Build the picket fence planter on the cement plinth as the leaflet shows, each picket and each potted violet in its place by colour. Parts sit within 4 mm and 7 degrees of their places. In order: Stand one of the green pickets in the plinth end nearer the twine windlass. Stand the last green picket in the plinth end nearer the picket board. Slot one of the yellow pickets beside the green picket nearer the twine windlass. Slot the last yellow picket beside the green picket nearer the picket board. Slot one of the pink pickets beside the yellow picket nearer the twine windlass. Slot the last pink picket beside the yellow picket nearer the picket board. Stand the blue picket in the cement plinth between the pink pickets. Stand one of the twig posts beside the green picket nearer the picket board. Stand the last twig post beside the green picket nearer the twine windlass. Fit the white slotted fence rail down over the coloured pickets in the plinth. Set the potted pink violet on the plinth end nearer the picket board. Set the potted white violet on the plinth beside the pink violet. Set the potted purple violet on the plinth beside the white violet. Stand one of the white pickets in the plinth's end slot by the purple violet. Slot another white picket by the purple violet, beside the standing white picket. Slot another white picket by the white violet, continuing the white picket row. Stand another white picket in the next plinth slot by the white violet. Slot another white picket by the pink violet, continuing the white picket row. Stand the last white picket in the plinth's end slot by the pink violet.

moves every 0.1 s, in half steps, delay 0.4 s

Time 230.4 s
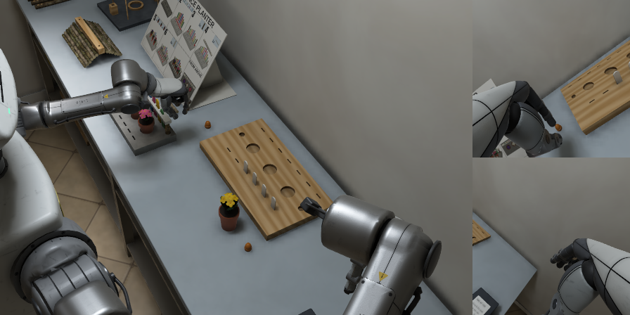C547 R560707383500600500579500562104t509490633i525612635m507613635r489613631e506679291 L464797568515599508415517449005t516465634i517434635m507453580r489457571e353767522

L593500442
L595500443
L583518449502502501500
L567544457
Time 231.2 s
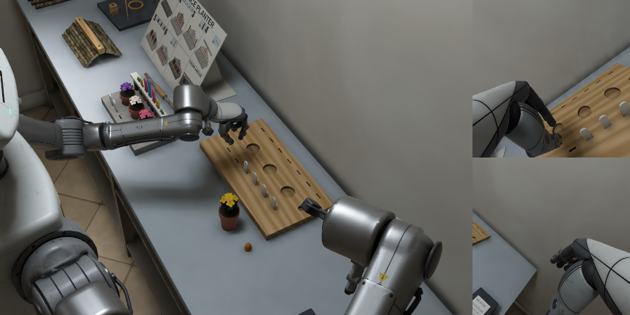C547 R560707383500600500579500562104t509490633i525612635m507613635r489613631e506679291 L506799544512599507414514450005t516465634i517434635m507453580r489457571e393773514

hold
hold
hold
hold
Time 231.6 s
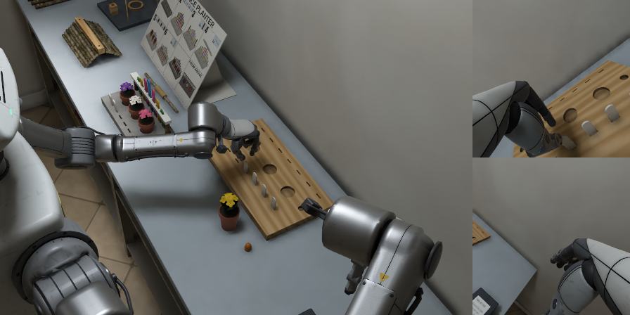C547 R560707383499600500579500562104t509490633i525612635m507613635r489613631e506679291 L512810540511599507414513450005t516465634i517434635m507453580r489457571e398775508

L496498502
L495498504
hold
hold
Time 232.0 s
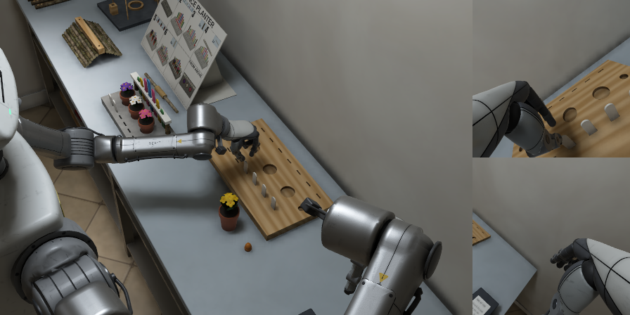C547 R560707383499600500579500562104t509490633i525612635m507613635r489613631e506679291 L512810540512599507414514450005t516465634i517434635m507453580r489457571e398775508

L497502500
L496518502
L494534501
L496536499
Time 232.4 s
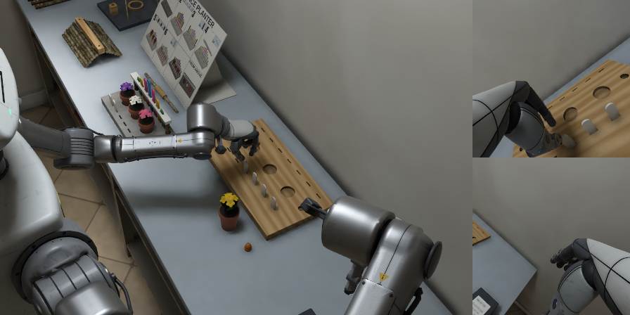C547 R560707383499600500579500562104t509490633i525612635m507613635r489613631e506679291 L512810540512599507414514450005t516465634i517434635m507453580r489457571e398775508

L497530500
L497516500
hold
hold
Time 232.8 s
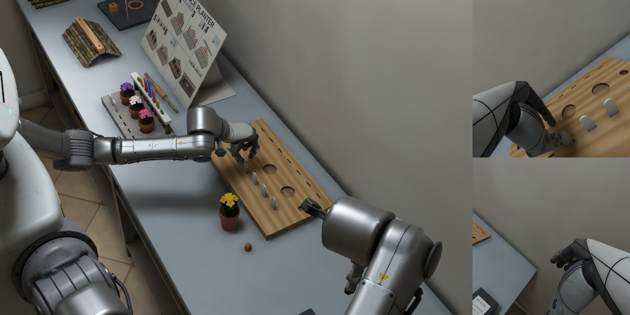C547 R560707383499600500579500562104t509490633i525612635m507613635r489613631e506679291 L512814541511599507414513450005t516465634i517434635m507453580r489457571e398776507

hold
Lt500497500i500503500
Lt501496500i501505500
Lt501496500
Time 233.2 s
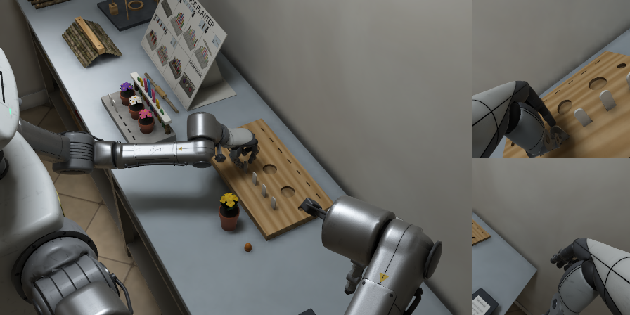C547 R560707383499600500579500562104t509490633i525612635m507613635r489613631e506679291 L511818541511599507414514450005t516465634i517434635m507453580r489457571e398777506

Lt501496500i501505500
Lt500496500i500504500
Lt500496500i500505500
Lt500496500i500504500
Lt501485494i503516493m500500499r500500499
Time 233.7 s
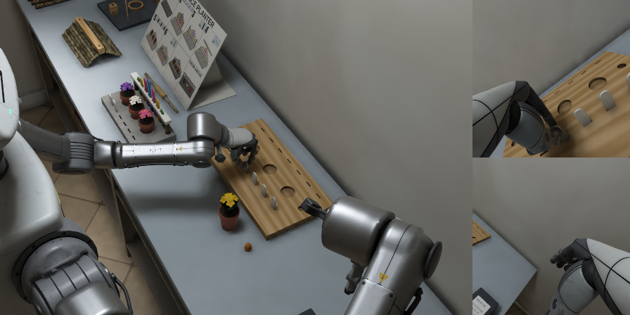C547 R560707383499600500579500562104t509490633i525612635m507613635r489613631e506679291 L511818541512599507414514450000t517461634i517438635m507453580r489457571e398777506

Lt504470485i507531482m500500497r500500497
Lt506459474i510541471m500500496
L497490500t505460476i509540473r500500497
L497476500t505460476m500500497r500500497
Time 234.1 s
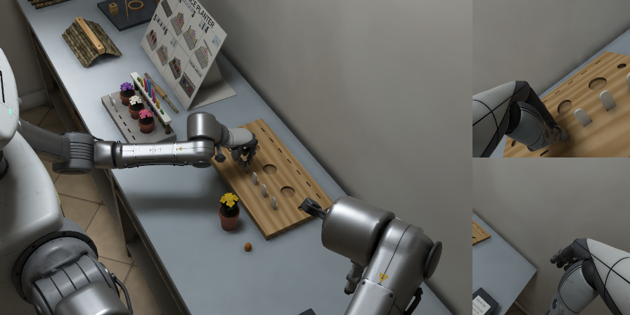C547 R560707383499600500579500562104t509490633i525612635m507613635r489613631e506679291 L511818541512599507414514450000t517458635i517441636m507453580r489457571e397777506

L497460500t505461477m500500497r500500497
L497448500t505462477i509541472m500500497r500499497e504484521
L490432503t505462477m500500497r500499497
L480416510t505461477m500500497r500499497
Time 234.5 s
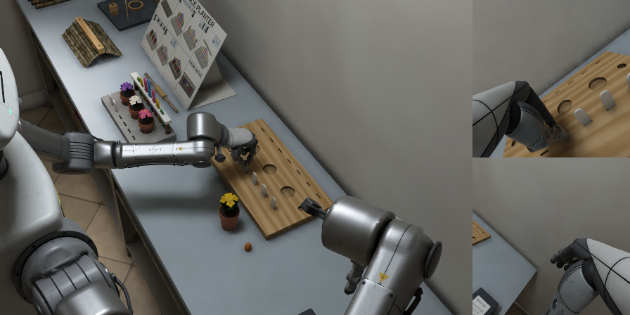C547 R560707383499600500579500562104t509490633i525612635m507613635r489613631e506679291 L511818541511599507414514450000t518455633i518443635m507453576r489457568e397777506

L463410520t505462477m500500497r500499497
L442418531t505462477m500499497r500499498
L423438540t505462477r500499499
L410460547t505462477m500499498r500499499
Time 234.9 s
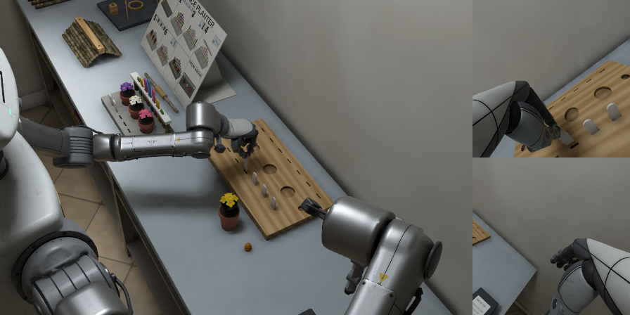C547 R560707383499600500579500562104t509490633i525612635m507613635r489613631e506679291 L511807541512599508414514450000t518455633i518443635m507453572r489456564e397774510

L403480553t505462477
L399492555t504462478
L399498555t504462478
L401498553t504462478
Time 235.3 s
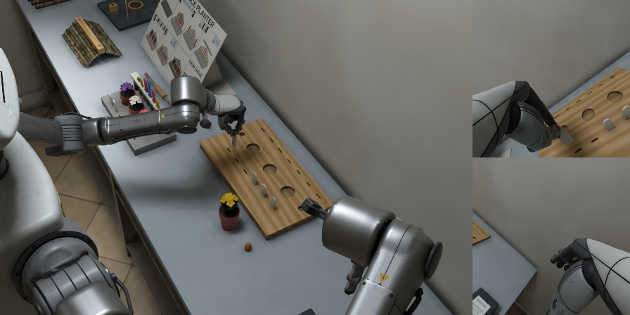C547 R560707383499600500579500562104t509490633i525612635m507613635r489613631e506679291 L500790547512599508414514450000t518455633i518443635m507452568r489454561e389771517

L402498551500498500500t504462478e411478516
L402498551t504462478e412474511
L401500553t504462478
L401500553t504462478
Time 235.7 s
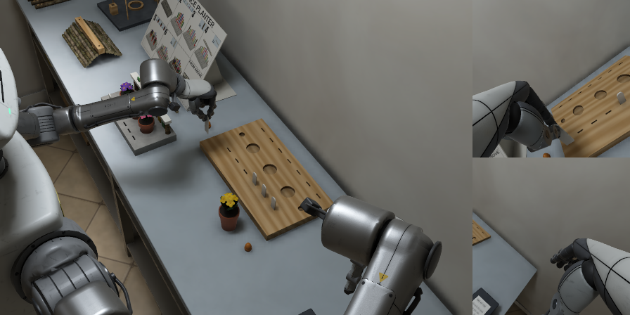C547 R560707383499600500579500562104t509490633i525612635m507613635r489613631e506680291 L479788558512599508414514450000t518455633i518443635m507452567r489454560e370769522

L402498551t504462478
L402498551t504462478
L402498551t504462478
L402498551t504462478
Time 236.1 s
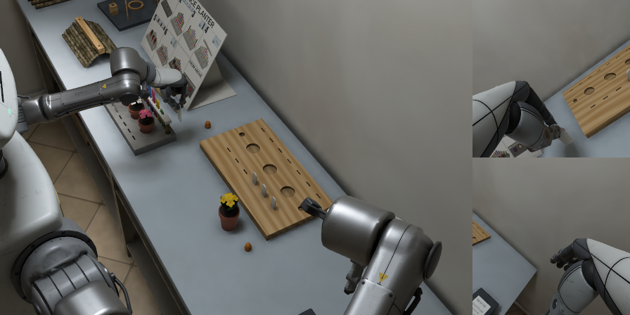C547 R560707383499600500579500562104t509490633i525612635m507613635r489613631e506679291 L458788569512599508415514450000t518455633i518443635m507452567r489454560e350764524

L402498551t504462478
L402500551500498500500t504462478
L408512546t504462478
L417534541t504462478
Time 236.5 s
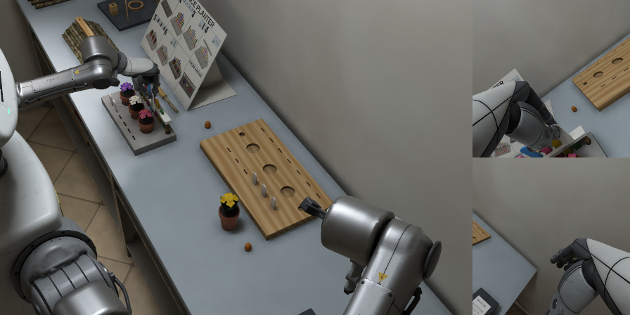C547 R560707383499600500579500562104t509490633i525612635m507613635r489613631e506679291 L437788581512599508415514450000t518455633i518443635m507452567r489454560e333756524

L439558532t504462478
L467580518t504462478
L486582505t504462478
L496564499t504462478
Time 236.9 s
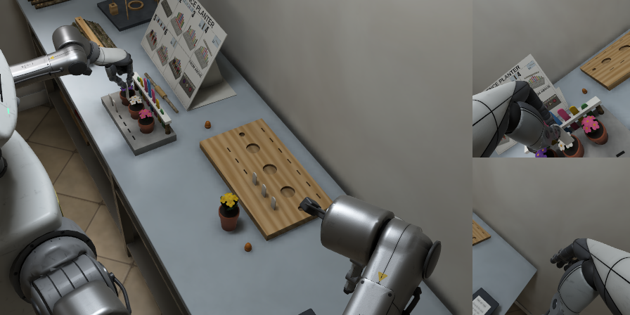C547 R560707383500600500579500562104t509490633i525612635m507613635r489613631e506679291 L417789592512599508415514449000t518455633i518443635m507452567r489454560e319747522

L500536497t504462478
Lt504462478i509542471
L498500496t504462478
L497498498501500498500t504462478
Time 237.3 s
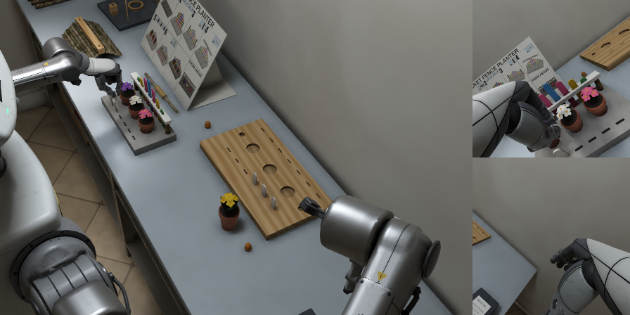C547 R560707383500600500579500562104t509490633i525612635m507613635r489613631e506679291 L408804596512599507415514449000t518455633i518443635m507452567r489454560e318750519

L498500499t504462478
Lt504462478
L498502499501500498500t504462478
L498504499502500497500t504462478
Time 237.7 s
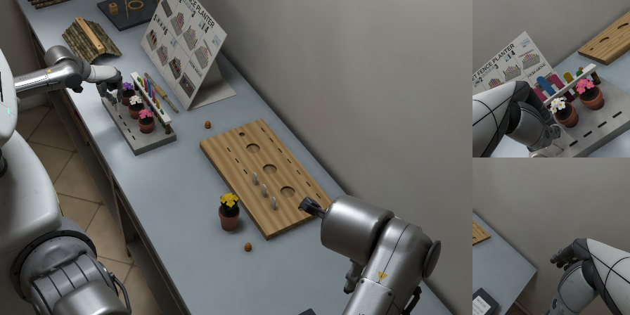C547 R560707383500600500579500562104t509490633i525612635m507613635r489613631e506679291 L408809596512599508415514449000t518455633i518443635m507452567r489454560e319752518

L497508498503498492500t504462478
L497510498503498492500t504462478
L498510499505500494500t504462478
L498510499505500494500t504462478
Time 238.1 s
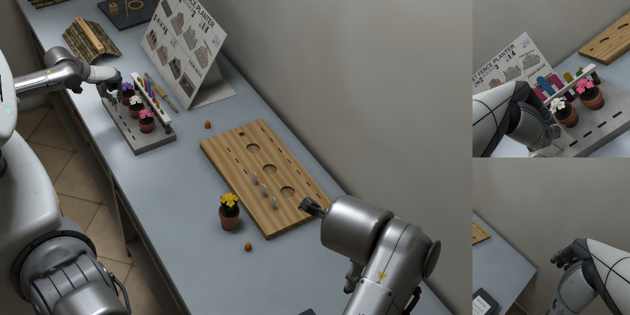C547 R560707383500600500579500562104t509490633i525612635m507613635r489613631e506679291 L408809596513599508415515449000t518455633i518443635m507452567r489454560e319752518

L498510499t504463478
L498510499t504463478
L498508499t504463478
L498508499t504463478
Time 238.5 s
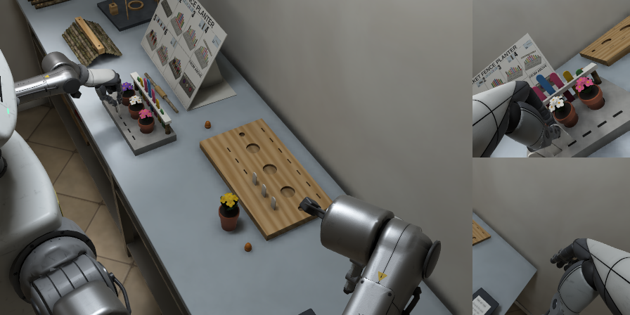C547 R560707383500600500579500562104t509490633i525612635m507613635r489613631e506679291 L408811596518598511416521449000t518455633i518443635m507452567r489454560e319755516

L498508499t504463478
L498508499t504463478
L500508500t504463478
L501508498t504463478
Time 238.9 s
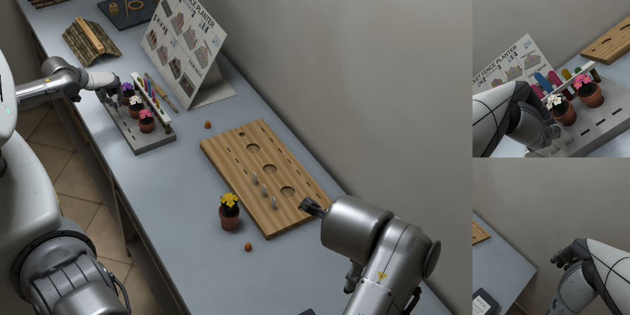C547 R560707383500600500579500562104t509490633i525612635m507613635r489613631e506679291 L408814596519597512417522449000t518455633i518443635m507452567r489454560e319756515

L500510497t504463479
L498508499t504463479
L498504499t504463479
L498500499t504463479
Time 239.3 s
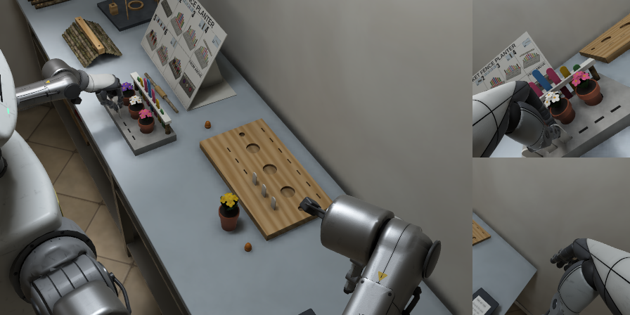C547 R560707383500600500579500562104t509490633i525612635m507613635r489613631e506679291 L408816596519597512417523449000t518455633i518443635m507452567r489454560e320757514

Lt504463479
Lt504463479
Lt504463479
Lt504463479
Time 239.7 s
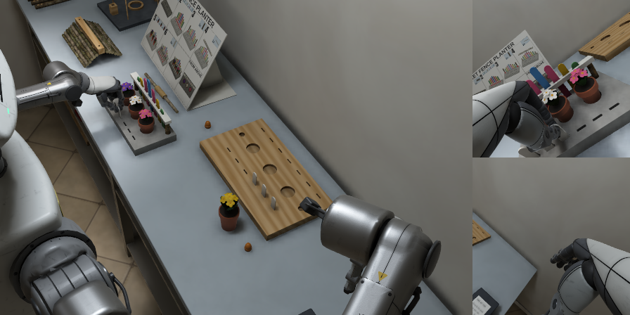C547 R560707383500600500579500562104t509490633i525612635m507613635r489613631e506679291 L408818596519597512417522449000t518455633i518443635m507452567r489454560e321758514

L500498497t504463479
Lt504463479
Lt504463479
Lt504463479
Lt504463479
Lt503464481i509541473
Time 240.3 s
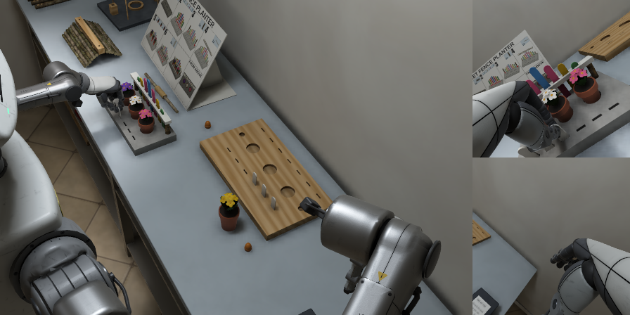C547 R560707383500600500579500562104t509490633i525612635m507613635r489613631e506679291 L408818596519597512417522449000t518455633i518443635m507452567r489454560e321758514

Lt501482493i504522490
Lt500500499i500499500
L498500499t500500499
Li500499500
Lt500499500
Lt500501500i500499499
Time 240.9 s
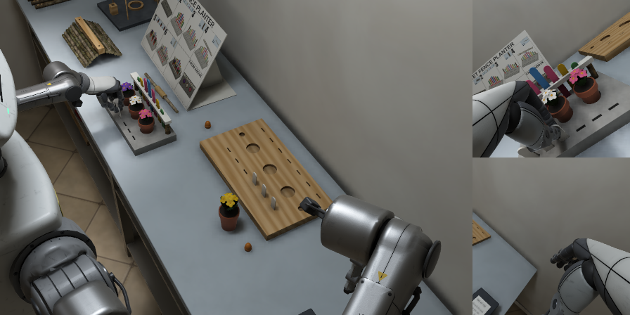C547 R560707383500600500579500562104t509490633i525612635m507613635r489613631e506679291 L408818596519597512417523449000t517456634i518443635m507452567r489454560e321758514

L498488499t499505500i499495499m500500501r500500501e501504498
L498472499t499508500i499493499m500501505r500502505
L498458499t499506501i499494501m500503506r500503507
L501448498m500501507r500502507
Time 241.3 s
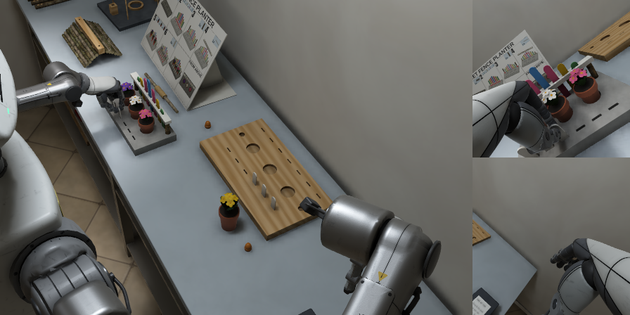C547 R560707383500600500579500562104t509490633i525612635m507613635r489613631e506679291 L408818596519597512417523449000t517458633i518440636m507452567r489454560e321758514

L509438492i500500501r500500506
L524424485i500501500m500500503r500500504
L547434470m500500502
L571460455499500502500m500500502
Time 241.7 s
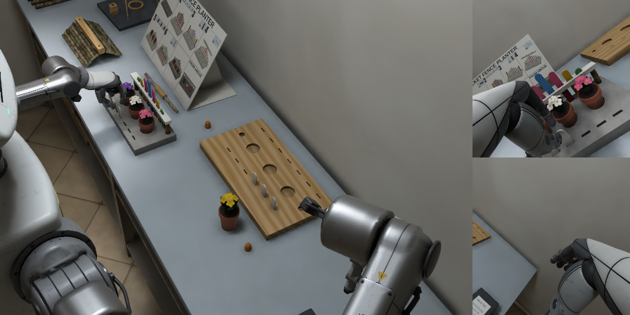C547 R560707383500600500579500562104t509490633i525612635m507613635r489613631e506679291 L409812596519597512417523449005t516465634i517433635m507454573r489457566e319757514

L585482446m500500502
L592492444499502502500m500500502
L593498442m500499502
L590498443
